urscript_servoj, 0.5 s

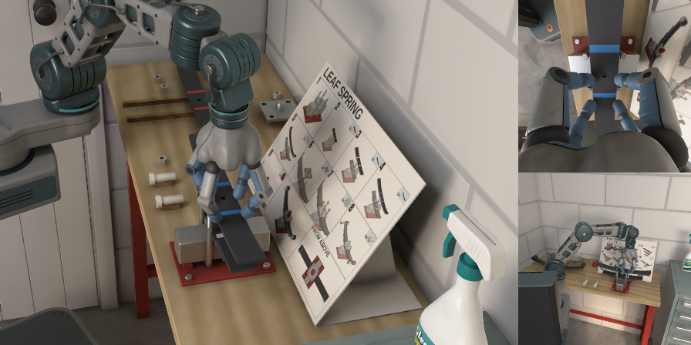R joints 7 76 34 66 -5 80 -13, 290 -479 146, 1 0 -100, 41 -91 0, 53, tips 0 -36 156, 36 0 156, 0 36 156, -36 0 156. Torso joints 571. Base. Camera -318 -1331 913, 51 65 -56, 80 -59 5
servoj([0.1243, 1.3270, 0.5857, 1.1568, -0.0790, 1.3996, -0.2283])
rq_move(171)
set_thumb([0.000, -0.036, 0.156])
set_index([0.036, 0.000, 0.156])
set_middle([0.000, 0.036, 0.156])
set_ring([-0.036, 0.000, 0.156])
set_torso([0.571])
set_base([0.000, 0.000, 0.0000])

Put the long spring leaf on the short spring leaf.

servoj([0.1073, 1.3481, 0.6112, 1.1964, -0.0819, 1.3392, -0.2322])
rq_move(195)
set_thumb([0.000, -0.004, 0.139])
set_index([-0.013, 0.000, 0.124])
set_middle([0.000, -0.012, 0.126])
set_ring([0.012, 0.000, 0.125])
